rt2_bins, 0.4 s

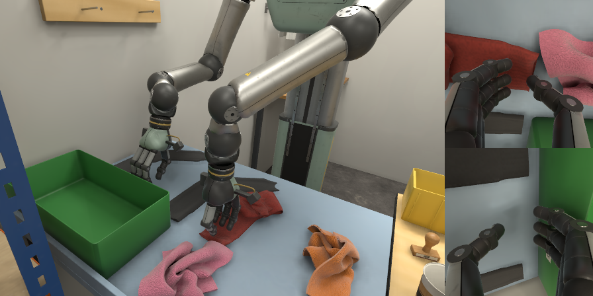R 533 -253 73, 28 0 -96, 96 0 28, 40, tips 0 -29 145, 23 28 146, 0 28 146, -23 28 146. L 556 -1 40, 1 0 -100, 100 0 1, 20, tips 0 20 145, 23 -18 146, 0 -18 146, -23 -18 146. Base. Camera 995 272 506, -76 -47 -44, -55 83 5

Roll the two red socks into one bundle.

0 128 128 128 128 128 128 174 128 128 128 128 128 128 128 128 128 128 128 128 129 128 125 128 130 128 214 128 128 128 128 128 128 128 128 128 128 128 128 128 128 128
